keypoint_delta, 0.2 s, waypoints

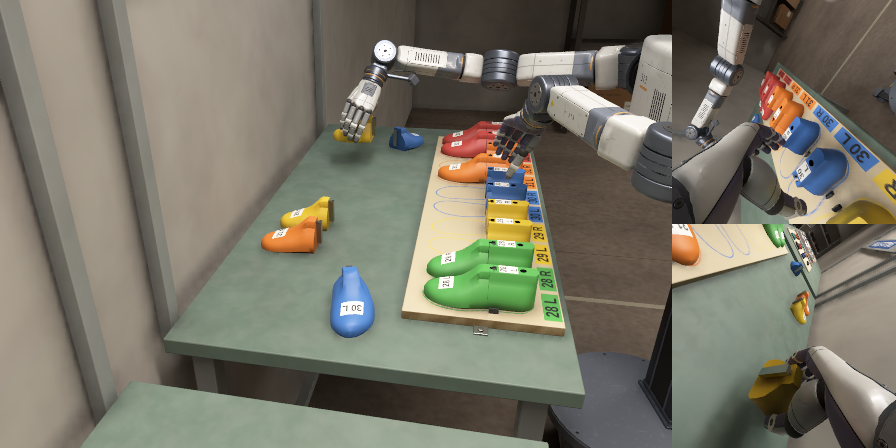R 50 511 1571, -33 94 8, -24 0 -97, 66, tips 15 8 125, 21 89 125, 4 88 125, -12 82 122, -27 84 109. L 369 470 1200, -35 93 11, -26 2 -97, 83, tips 15 2 124, 21 -96 126, 4 -95 126, -12 -96 122, -27 -96 106. Base. Camera 585, -1 45 89, 100 2 0

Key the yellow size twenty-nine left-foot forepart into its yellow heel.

R500468500497500486503499513t503542490i499474497m501485498r500500500l500501500 L500500500501500504499501495t500500500i501499500m500500500r500500500l500500500 B500499500
